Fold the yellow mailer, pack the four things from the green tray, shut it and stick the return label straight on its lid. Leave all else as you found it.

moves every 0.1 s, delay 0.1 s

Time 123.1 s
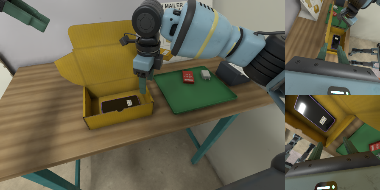C546 R506582341500600500542500591066e579542315 L439531341568571520529500404032e395531264 E483546

R524501508500517499500
R522501509499517499500
R521501510500518500500
R521502510500518500500
R522503511500518500500
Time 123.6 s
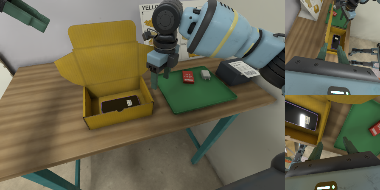C546 R519582345500600500569500572066e588543313 L439531341568571520529500404032e395531264 E483546

R521504512500518500500
R521504513500518500500
R522504513500518500500e512498496
R523504514500517500500
R523505515500517500500
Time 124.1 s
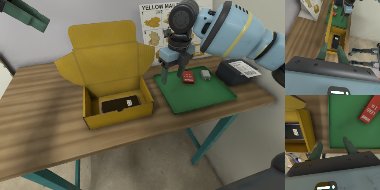C546 R530584352500600500589500545066e595543311 L439531341568571520529500404032e395531264 E483546

R524507518500517500500
R526509521500518500500
R528513526500518499500
R529516530500518499500
R529519534500518500500
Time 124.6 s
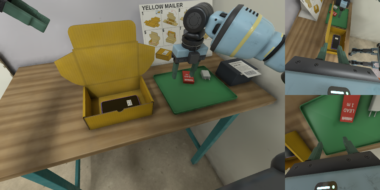C546 R545589364500600499599500513066e598546309 L439531341568571520529500404032e395531264 E483546

R528520535501517500500
R522517528501514500500e491501505
R515512520501510500500
R508506511501505500500
hold
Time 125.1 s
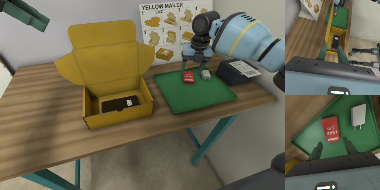C546 R557598378500600500599500487066e594547311 L439531341568571520529500404032e395531264 E483546

hold
hold
R500504511504500499500
R499509519508500499500
R499515514506500499500
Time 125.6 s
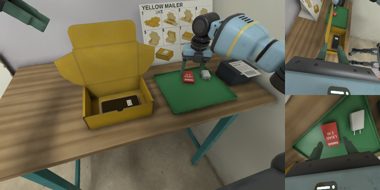C546 R557600382501600506599500487066e593548311 L439531341568571520529500404032e395531264 E483546

R500517506503500499500
R500516502
R500514501
R500509500
hold
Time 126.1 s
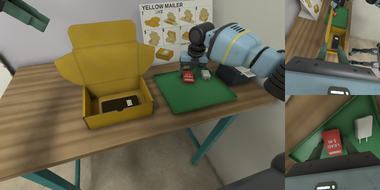C546 R557607384502600508599499487066e592551311 L439531341568571520529500404032e395531264 E483546

hold
R500500500500500501497
hold
R500500500500500500497
hold
R500500500500500500497
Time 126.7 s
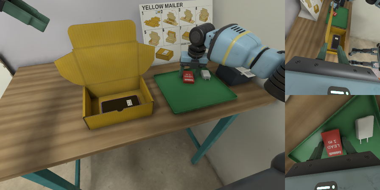C546 R557607384501600509599500487061e592551311 L439531341568571520529500404032e395531264 E483546

R500500500
R500500500500500500497
hold
R500500500500500500497
hold
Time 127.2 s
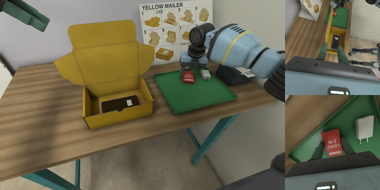C546 R557607384501600509599500487052e592552311 L439531341568571520529500404032e395531264 E483546

R500500500500500500497
hold
R500500500500500500497
hold
R500498500
R500490499
R500480499
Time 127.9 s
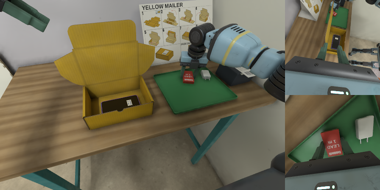C546 R557607384501600509599500487050e593551311 L439531341568571520529500404032e395531264 E483546

R500475498
R498474494500499500500
R491475482500498500500
R483477470500496500500e517491493
R476481461500495500500e516490494
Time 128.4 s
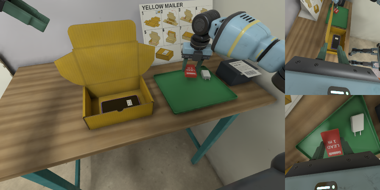C546 R554594378501600509599500489050e598546309 L439531341568571520529500404032e395531264 E483546

R471483458500495499500
R467487459499494499500
R464487462499494500500
R460489465499493501500
R457490468500493501500
